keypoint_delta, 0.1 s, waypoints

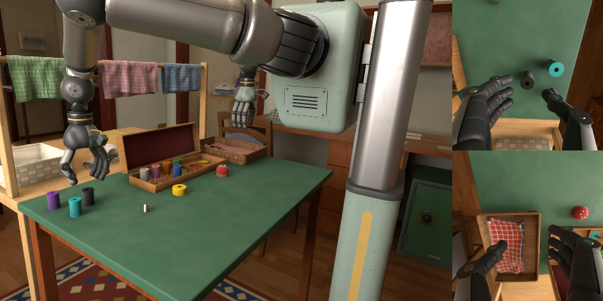R 88 218 1206, 0 100 -1, -52 -1 -85, 69, tips 0 -44 145, 23 43 146, 0 43 147, -23 43 146. L -371 305 772, 0 100 1, -59 1 -81, 47, tips 0 33 145, 23 -32 147, 0 -32 147, -23 -32 147. Base. Camera 389, 1 27 96, 100 -4 0

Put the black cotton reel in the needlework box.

R500500500501500504498500495t500500500i500500500m500500500r500500500 L501516500502499503497499495t500496500i500502500m500502500r500502500 B500500500
